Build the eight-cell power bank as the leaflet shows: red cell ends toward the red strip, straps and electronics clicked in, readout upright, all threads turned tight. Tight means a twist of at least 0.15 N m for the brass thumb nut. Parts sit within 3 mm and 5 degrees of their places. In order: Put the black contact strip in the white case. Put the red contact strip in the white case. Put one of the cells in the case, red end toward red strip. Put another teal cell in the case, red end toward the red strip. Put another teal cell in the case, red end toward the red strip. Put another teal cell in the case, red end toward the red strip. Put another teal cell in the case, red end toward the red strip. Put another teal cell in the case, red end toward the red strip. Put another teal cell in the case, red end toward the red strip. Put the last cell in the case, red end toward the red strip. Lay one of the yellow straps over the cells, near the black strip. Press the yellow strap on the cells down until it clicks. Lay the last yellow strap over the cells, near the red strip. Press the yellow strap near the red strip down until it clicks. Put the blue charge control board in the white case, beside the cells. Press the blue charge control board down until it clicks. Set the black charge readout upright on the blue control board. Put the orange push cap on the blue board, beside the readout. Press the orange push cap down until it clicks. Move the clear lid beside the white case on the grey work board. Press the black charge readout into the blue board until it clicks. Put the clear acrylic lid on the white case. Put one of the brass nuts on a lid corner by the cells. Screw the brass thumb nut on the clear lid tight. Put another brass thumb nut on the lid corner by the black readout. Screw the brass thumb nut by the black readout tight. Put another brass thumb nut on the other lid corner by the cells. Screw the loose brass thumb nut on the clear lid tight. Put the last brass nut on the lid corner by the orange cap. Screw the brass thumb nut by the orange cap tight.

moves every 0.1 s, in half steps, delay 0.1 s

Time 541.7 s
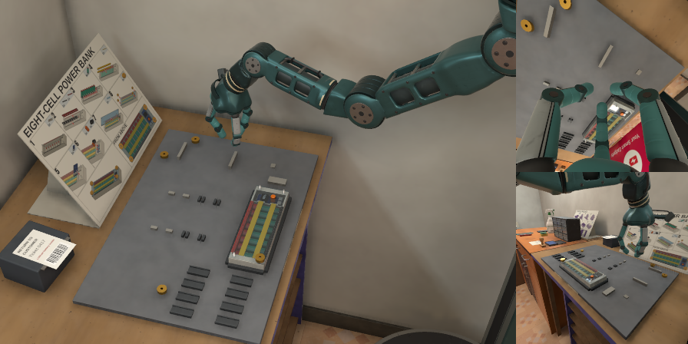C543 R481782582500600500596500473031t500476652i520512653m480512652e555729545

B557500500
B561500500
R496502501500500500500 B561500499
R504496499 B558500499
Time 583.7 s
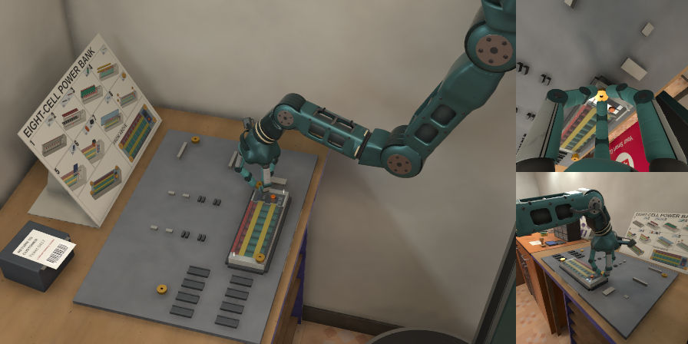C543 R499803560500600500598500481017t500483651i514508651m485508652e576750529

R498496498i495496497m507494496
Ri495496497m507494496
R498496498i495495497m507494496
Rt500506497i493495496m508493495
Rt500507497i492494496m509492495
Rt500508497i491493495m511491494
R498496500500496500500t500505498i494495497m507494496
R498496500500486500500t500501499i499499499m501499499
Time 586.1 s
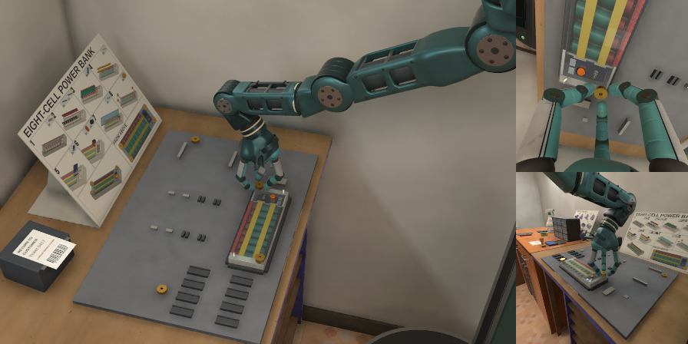C543 R498802560499600500406499534026t500478652i518511652m481511653e539718544

R502500498500378498500
R502500498500378500500
R502502498502378500500
R502502500502378500500
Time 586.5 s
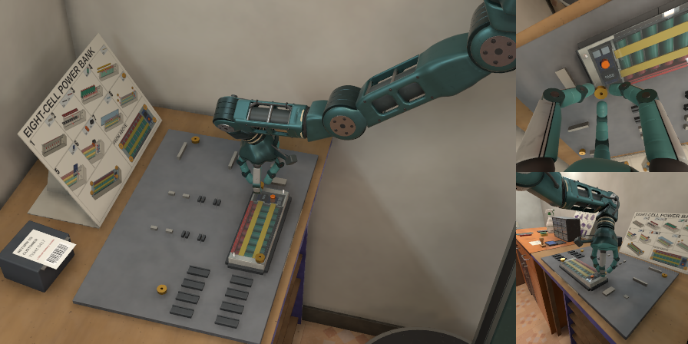C543 R498802560499600499414499450027t500478652i518511652m481511653e544728534

R502500498502378500500
R502500498500378500500
R502500500500380498500
R502500500502380500500
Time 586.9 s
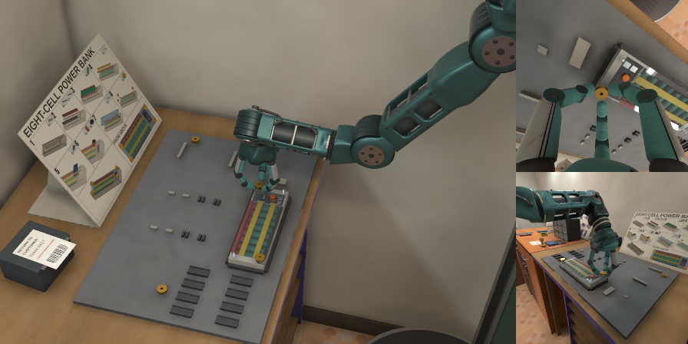C543 R499802560500600499484499401027t500478652i518511652m481511653e558742527

R502500500502380500500
R502502500500380500500
R500500502500390502500
R500500502500432502500
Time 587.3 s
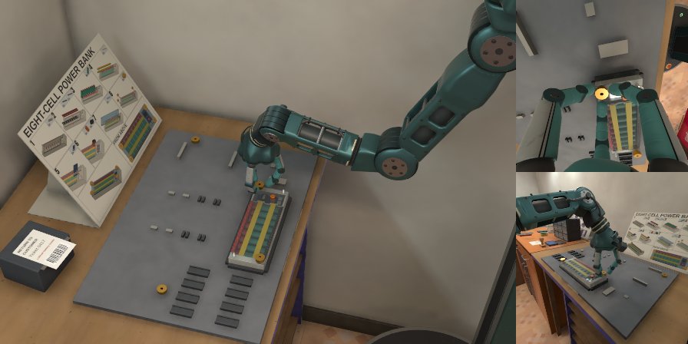C543 R499802560501600500564499423027t500478652i518511652m481511653e571749526

R500500502502474502500
hold
R500500500500500500500
hold
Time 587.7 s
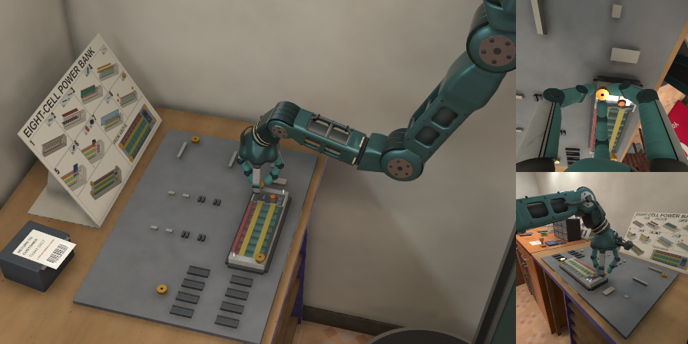C543 R499802560499600501578501438027t500478652i518511652m481511653e575750526

Rt500502500i498499500m503498500
Rt500508500i496498500m505497500
R500502500500504500500t500510500
R500502500500514500500t500504500i496498500m505497500
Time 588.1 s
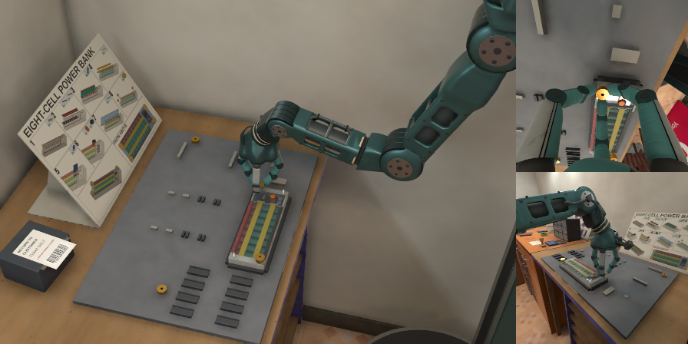C543 R499802560500600500578501438020t500482652i516509652m484509653e574750526

R500502498500526500500i499499500m502499499
R502502498498560498500t500503498i494496497m507496496
R502502498498596498500t500509496i489494494m511494494
R500502500500616500500t500510495i488493493m511494494
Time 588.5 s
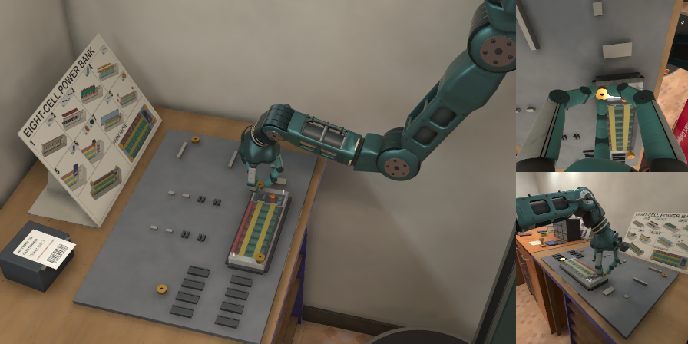C543 R499802560500600500555500417017t500483653i515509652m486508652e572749526

R500502500500620500500t500511494i488493493m512493493
R500502498500620500500t500511494
R500502498500618498500t500511495i488492493
R500502498500618498500
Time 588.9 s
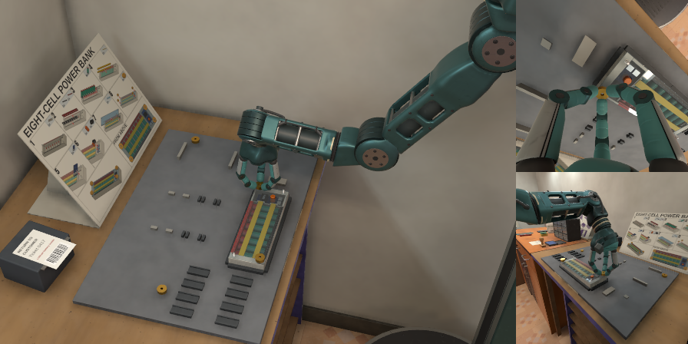C543 R499802560499600500473500404015t500484652i514508652m487507652e560743527

R500502498498618500500
R498502498498618500500
R498500498498618500500
R498500498498618500500
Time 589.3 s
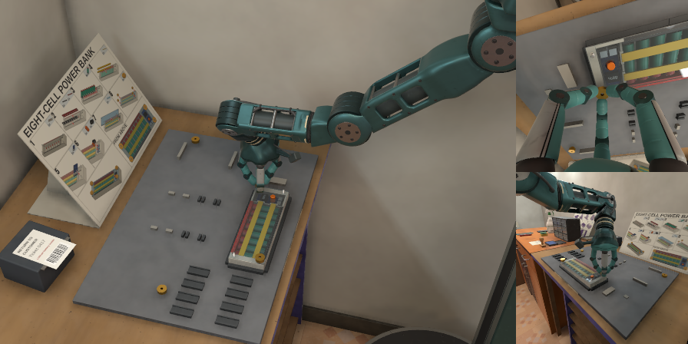C543 R499802560499600500410500457015t500484652i514508652m487507652e546731532

R498502498498618500500t500510496i490493495m510494495
R498502500500618500500t500505498i496496498m503497499
R500506500500620500500m504498498
R498506500498620502500i496497498m505497498
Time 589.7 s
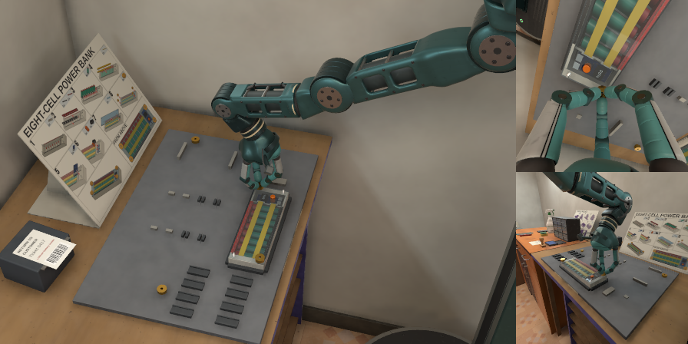C543 R499802560500600501408500539008t500489650i511507650m489506651e537717542

R498506500498620502500t500502499i494497497m506496497
R498506500500620502500t500503499i493496497m507496496
R500508500500618502500t500504498i493496496m508495495
R500508500500618502500t500505498i492495496m509495495
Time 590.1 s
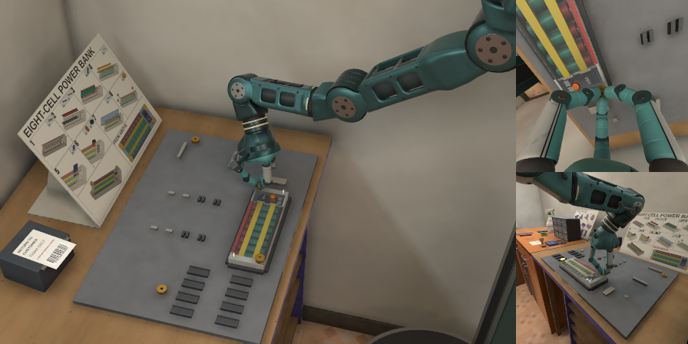C543 R499801560501600501469500595007t500489650i511506650m489506651e547726546

R500508500502620502500t500505497i491495495m510494494
R500508500502620502500
R498508498499614504500
R496508499499574504500
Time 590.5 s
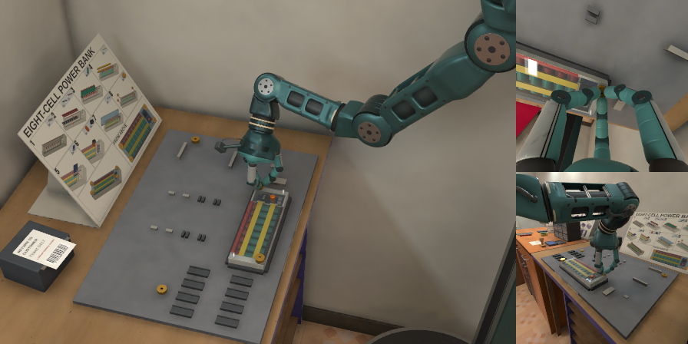C543 R499801560501600500550499587008t500489650i511506650m490506650e561740542

R498508500500530502500
hold
R498508500502502502500
hold
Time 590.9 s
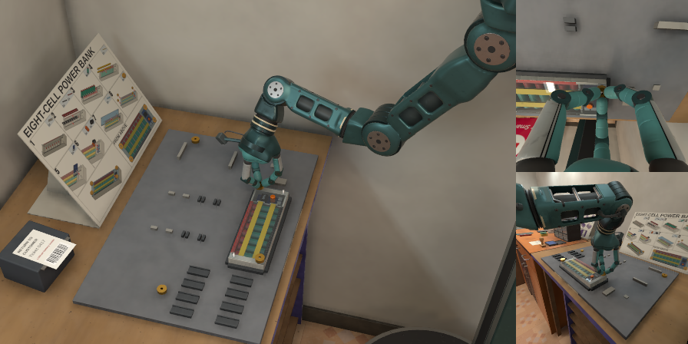C543 R499801560500600499568500574008t500489650i511506650m490506650e566743539

hold
Rt500505498
Rt500501499i495497497m505497497
Rt500494501i503502500m497502500
Rt500489502i509505502m491505502
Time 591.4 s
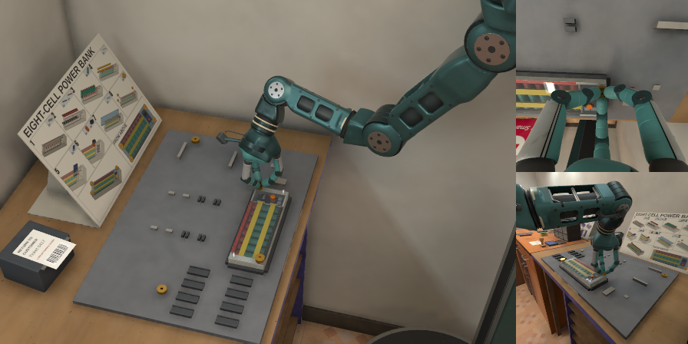C543 R499801560500600499568500573008t500488650i511506650m490506650e567744539

Rt500487503i510506503m489506503
Rt500489503i511506504m489507503
Rt500496501m495503501
Ri501501500m499501500
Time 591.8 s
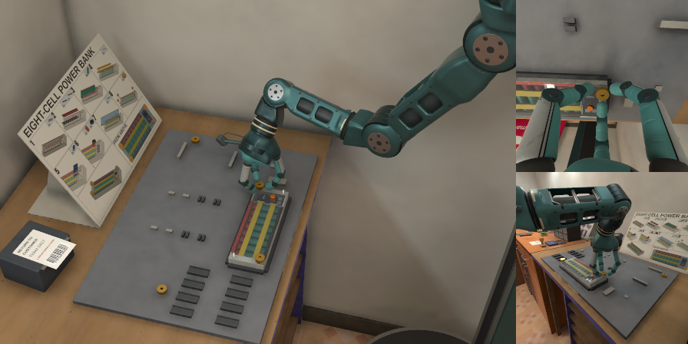C543 R499803560500600500568500573032t500475653i521512653m479512653e567744538

R500494502t500501500
R500480500t500501500
R500466500t500501500i499499500
R500474500
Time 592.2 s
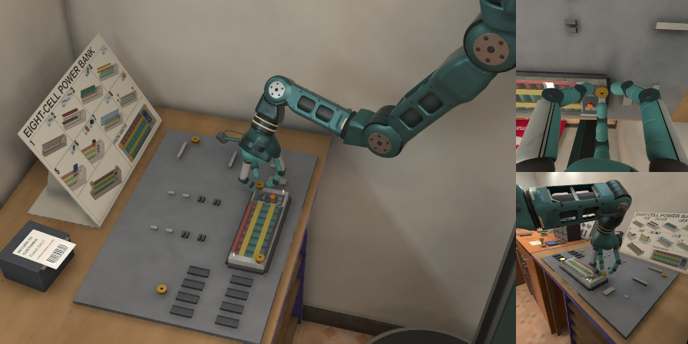C543 R499800560499600500568500573032t500476653i521512653m479512653e567744538

hold
R500498500
hold
hold
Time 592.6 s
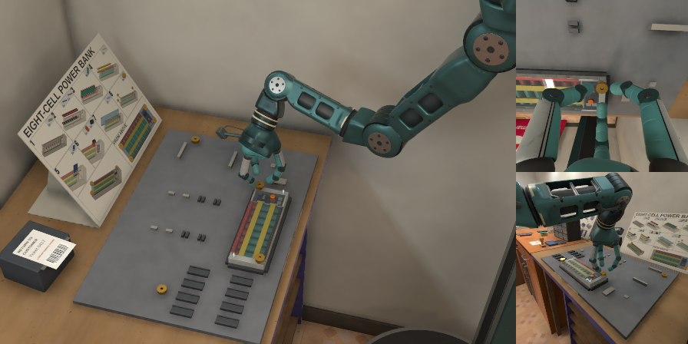C543 R499797560499600500568500573031t500476653i520512653m479512653e567744538

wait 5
R500502500
R500504500
hold
hold
hold
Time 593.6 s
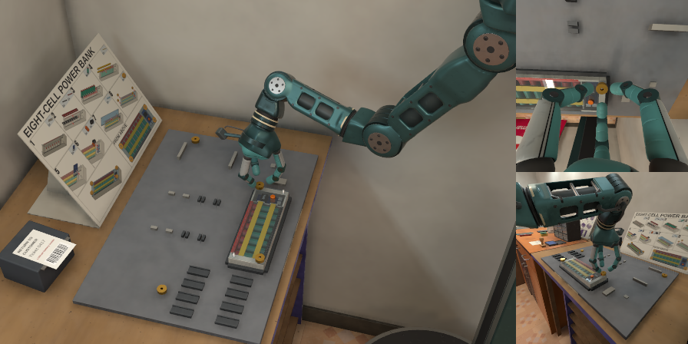C543 R499798560499600500568500573031t500476653i520512653m479512653e567744538

R500508500500472498500
R500518500500448498500
R500524500500454500500
R500526500500474500500
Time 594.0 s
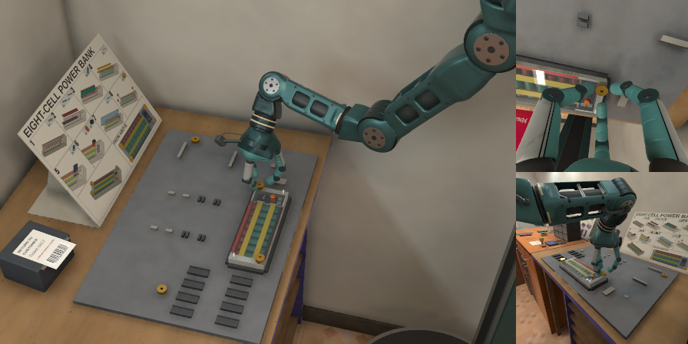C543 R499800560500600500550500587031t500476653i520512653m479512653e564742540

R500516500
hold
hold
R502500500500502500500t500503500i497498500m503499500
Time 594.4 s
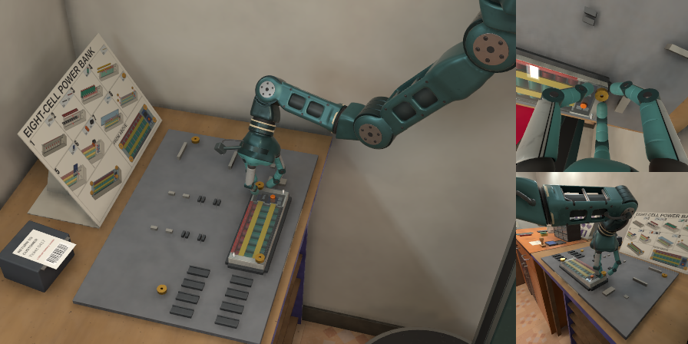C543 R499803560500600500544500590031t500476653i520512653m479512653e562740541

R500502500500506500500t500509500i492496500m507496500
R500502500500514500500t500512500i490494500m510494500
R500500500500522500500t500503499i496497498m504498498
R500500500500540500500t500508495i488493493m511494493
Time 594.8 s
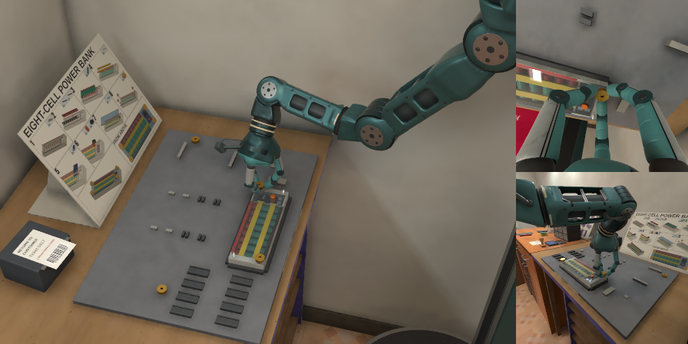C543 R499803560500600500550500587018t500483653i515509654m485509653e563741541

R500500502500556500500t500516489i478487484m520488485
R500500500500566500500t500522487i473484480m526485482
R500498500500568502500i475485481
R502498498500568502500t500519490m526485482
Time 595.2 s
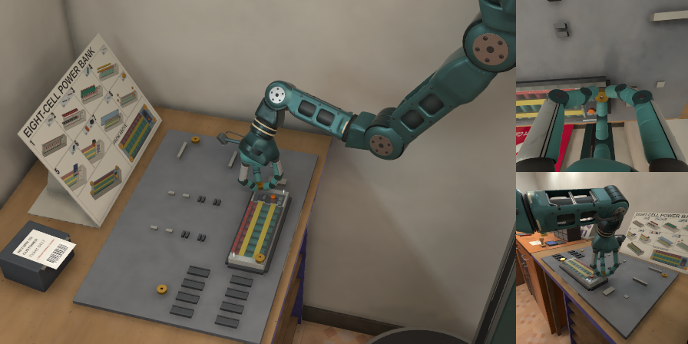C543 R499803560501600500580500560014t500485650i512507651m485509651e568745537

R502498498502566500500t500518490i476486483
R501498496502566500500
R501498496500568500500
R498498498500568500500
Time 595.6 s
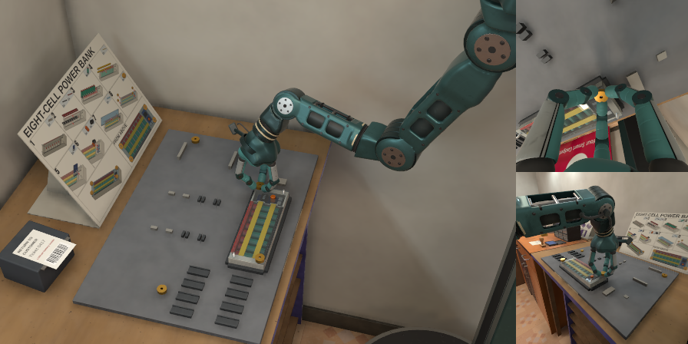C543 R499803560500600500599500517014t500484651i512507651m486508651e574748532

R496498499502564500500t500521488m523486483
R498498500502542500500
R500500502i474485481m523486484
hold
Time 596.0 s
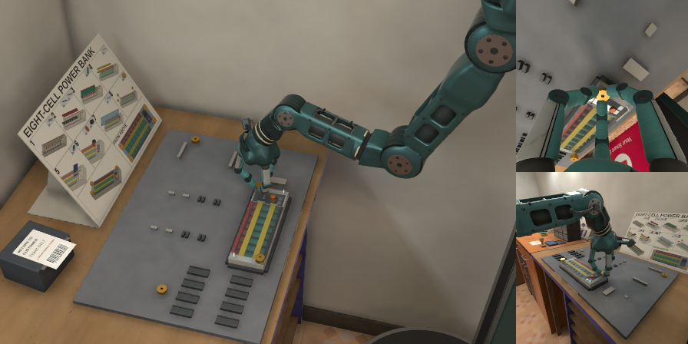C543 R499803560500600500598500482014t500485651i514508652m487508650e576750529

hold
hold
hold
R502498500500500500500t500512494i483490490m515491491
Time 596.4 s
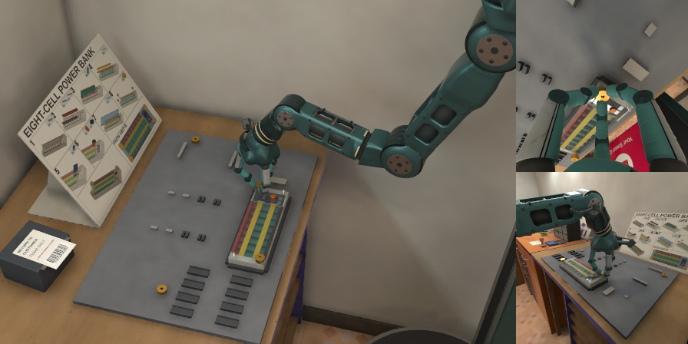C543 R499803560500600500598500482014t500485651i514508652m487508651e576750529

R502496500500496500500t500502499i497498499m503498499
R502496500500488500500t500499500i501500500m499500500
R500498500500478500500t500499500i501501500m499501500
R500500500500454500500t500498499i501501499m499501499
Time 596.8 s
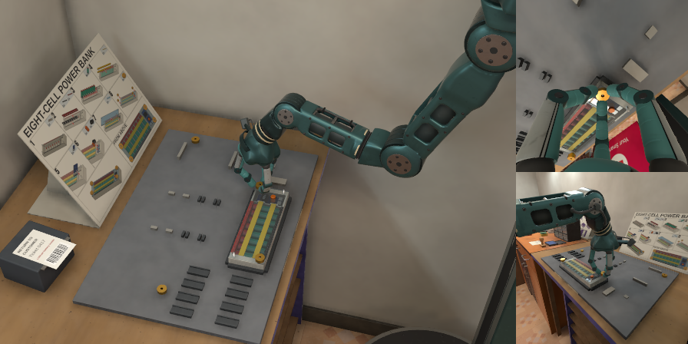C543 R499803560500600500599500488018t500483651i515509652m485509652e576750529

R502500500500428500500
R502500502498416500500
R498500502498412500500
R498500500500412500500
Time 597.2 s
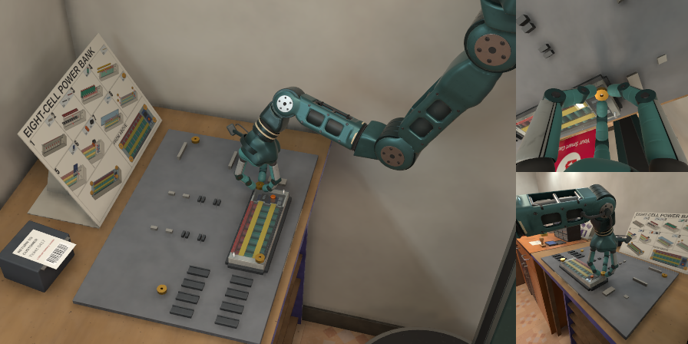C543 R499803560500600500593500537021t500481650i516509651m484509651e573748533

R500498500500420500500
R500498500500448502500t500501500
hold
hold
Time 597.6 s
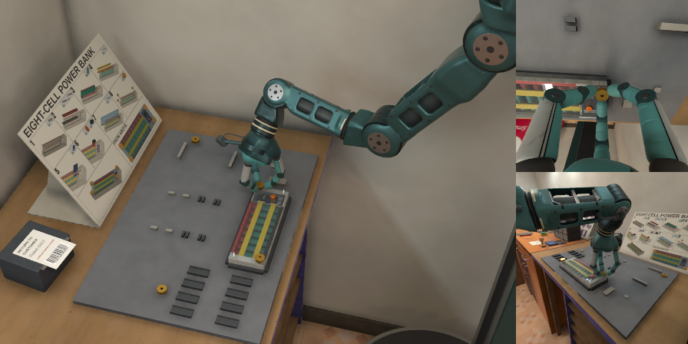C543 R499803560500600500566500576021t500482650i516509651m484509651e567744538

hold
R500502500500502498500t500498502i500500501m499500502
R500504500500506498500t500504502i498499501m504498502
R500502500500514500500t500507502m507496502
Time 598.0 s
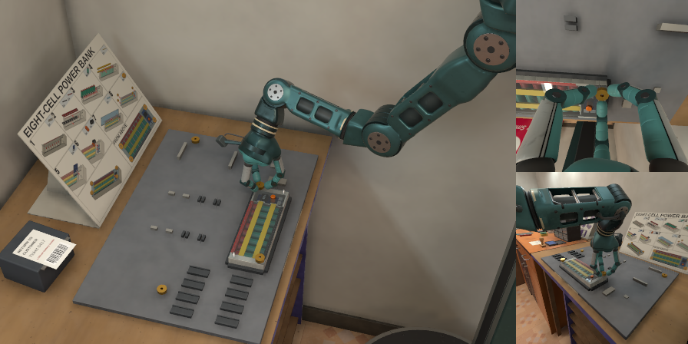C543 R499803560500600500566500575021t500481651i516509652m483510652e567744538

R500502500500522500500t500504500i496498500m504498500
R500500502500540500500t500501499i499499499
R500502502500556500500t500510494i488493493m513493492
R500502502500564500500t500518490i479488486m522487485
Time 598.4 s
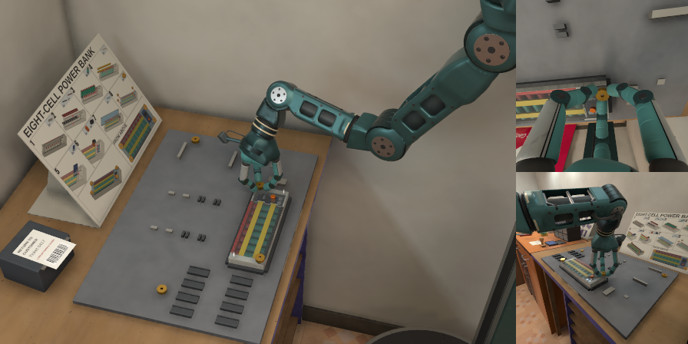C543 R499803560500600500581500559018t500483653i515509653m485509654e569745537

R500500500500564500500i480488488
R500498500500566500500t500518491i480488488m523487485
R500498498502566500500t500519490i478487486m526485482
R500500498502566500500t500522487i476486483m528484479
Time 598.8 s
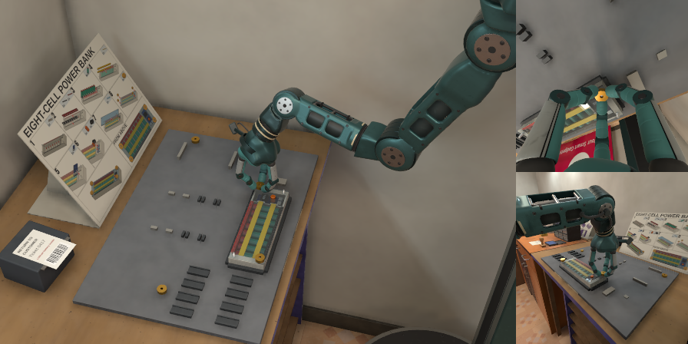C543 R499803560501600499599499516015t500484652i513507651m486508653e573748532

R498500500502562502500t500524486i475485482m528483479
R498500502500540500500i473484481m527484480
R502500502500516500500m526485481
hold
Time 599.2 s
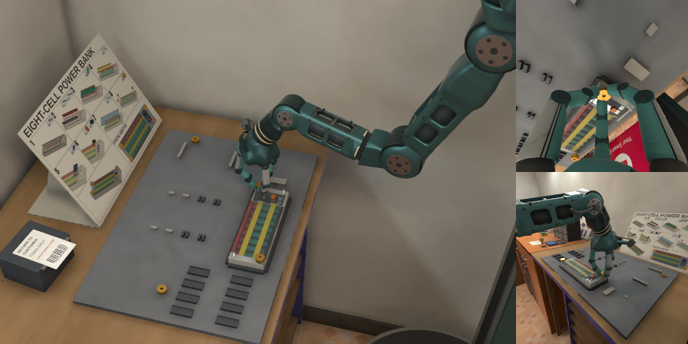C543 R498803560500600500598500482014t500487651i516509652m487507651e576750529

Rt500520488i471483480
Rt500516491i478487486m520488487
Rt500505497i492495496m507496496
Rt500499500i500500501m499500500
Rt500499500i501500500
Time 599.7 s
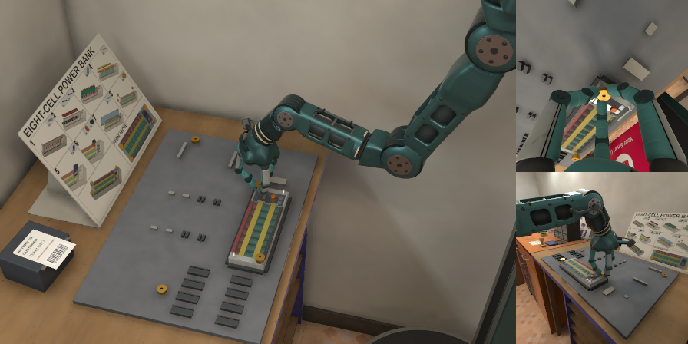C543 R498803560500600500598500481015t500486651i516509652m487507652e576750529

Rt500499500i501501500m499501500
Rt500499499i502501499m499501499
Rt500495500i504503500m496502500
Rt500493500m495503500
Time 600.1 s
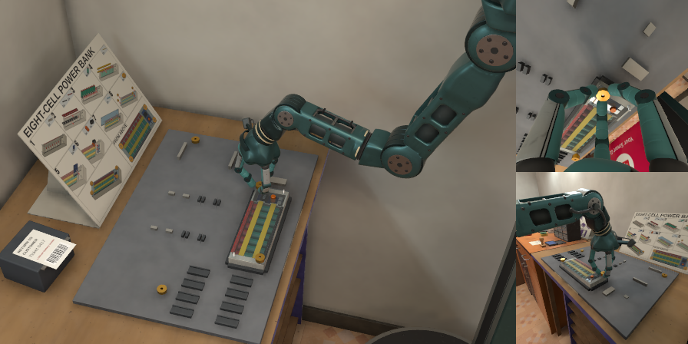C543 R499803560500600500598500481020t500483652i517510652m485509652e576750529

Rt500493500i502501500
Rt500497500
R500496500
R500484500
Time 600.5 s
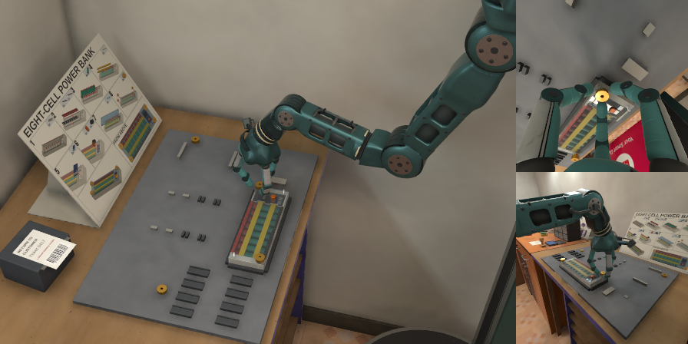C543 R499803560500600500598500481030t500476652i520512652m480512652e576750529

R500472500
R498478500
hold
hold
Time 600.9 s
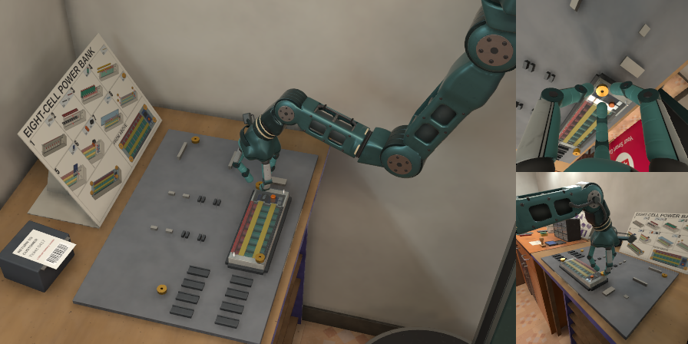C543 R499799560500600500598500481030t500477652i520512652m480512652e576750529

hold
R496500473500494500500
R492498442500486500500
R486498413500478500500
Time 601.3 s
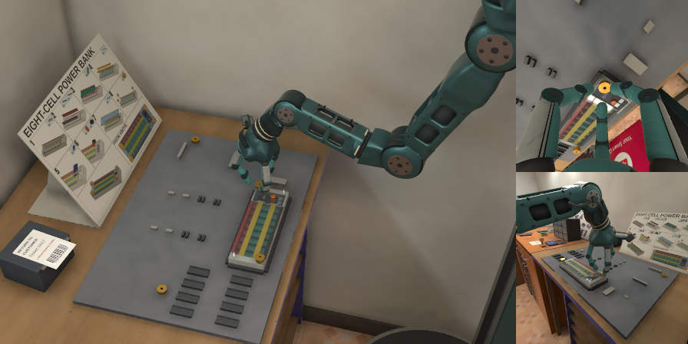C543 R498799557500600500599500484030t500477652i520512652m480512652e576750528

R483498396500474500500
R481500385500470500500
R481500383500470500500
R481498383498470500500
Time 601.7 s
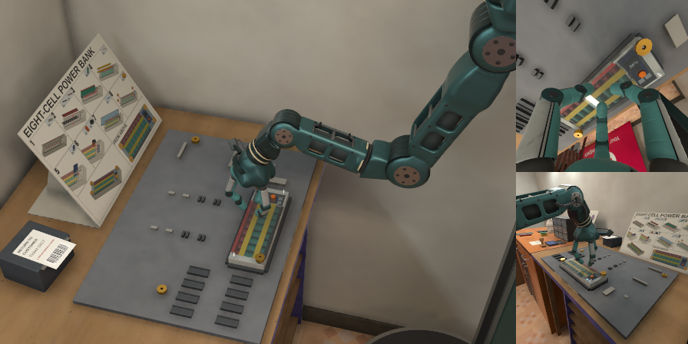C543 R495799535500600501600500503030t500477652i520512652m480512652e576751522

R481498383498472500500
R479498383498472500500
R481500383498470500500
R481500385498470500500
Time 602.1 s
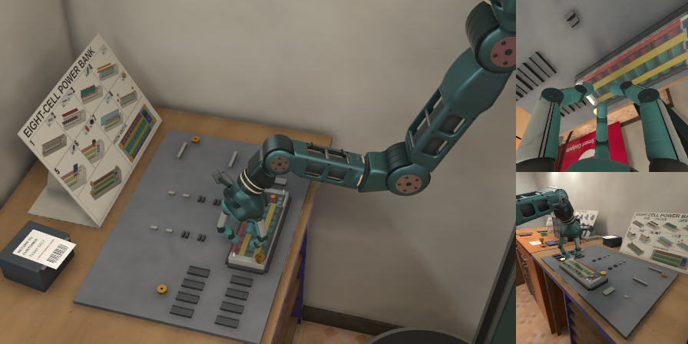C543 R491799510500600501597500524030t500477652i520512652m480512652e574750516

R479498385498470500500
R481498385500472500500
R481498383500472502500
R481498383498470502500
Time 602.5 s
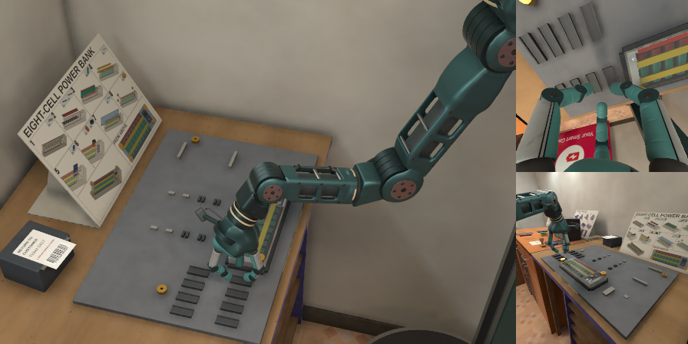C543 R487799486501600501590499544030t500477652i520512652m480512652e567747508

R481498385498470500500
R481498387498472500500
R482498391498472500500
R485498408498476502500
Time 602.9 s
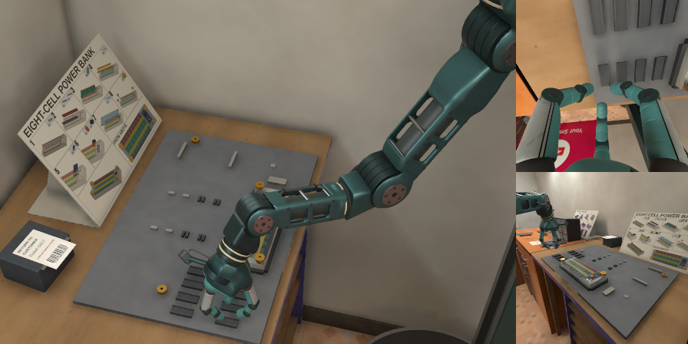C543 R483798462501600500578499562030t500477652i520512652m480512652e559741498

R489498431498482502500
R496500465
R498500488500498500500
hold
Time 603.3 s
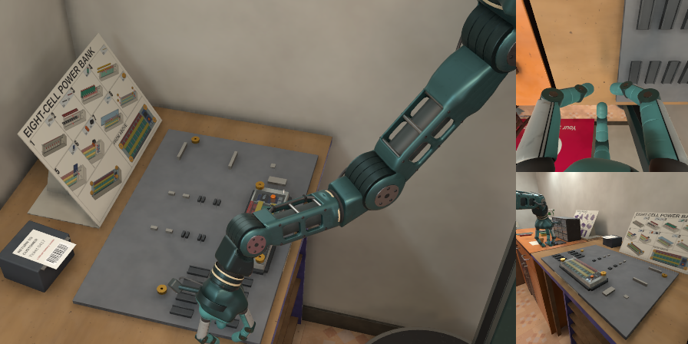C543 R481798449500600500571500570030t500477652i520512652m480512652e553734490

R500498502
B501500499
B509500492
B524500480
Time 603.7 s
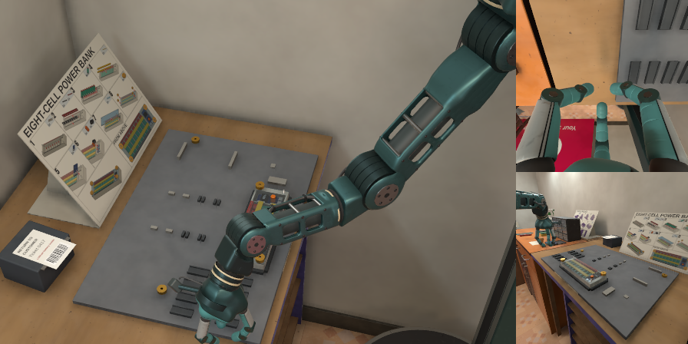C543 R481798450500600500572500570030t500477652i520512652m480512652e552734490

R495502503 B540499467
R488506508 B550498458
B553498455
B549498460
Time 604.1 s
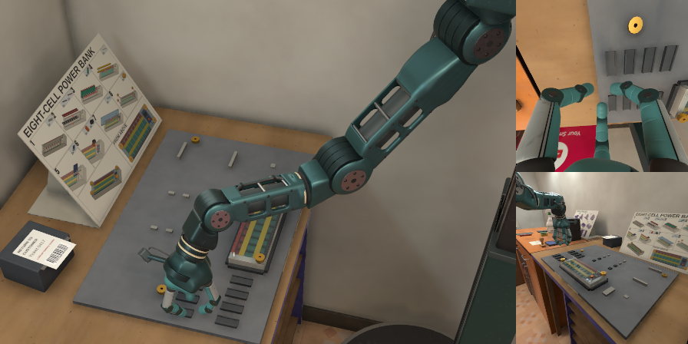C543 R460798470500600501578500562030t500477652i520512652m480512652e538734501

B537499470
B520499484
R514492490
hold
